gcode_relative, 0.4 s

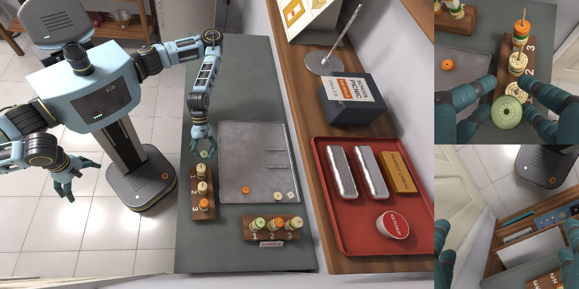R 302 -219 273, 0 0 -100, -39 92 0, 112, tips 19 -66 131, 19 66 131, -19 66 131, -19 -66 131. L 481 182 210, 56 -32 -76, -50 -87 -1, 20, tips 19 18 130, 19 -18 130, -19 -24 131, -19 24 131. Base. Camera 765 -105 1027, -31 38 -87, 68 73 8

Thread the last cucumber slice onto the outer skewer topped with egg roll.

T1 G91 G1 X0.4 Y-0.1 Z-0.1
T2 G91 G1 X-4.0 Y-2.4 Z-0.1 A0.0 B0.0 C-0.4 S19.7
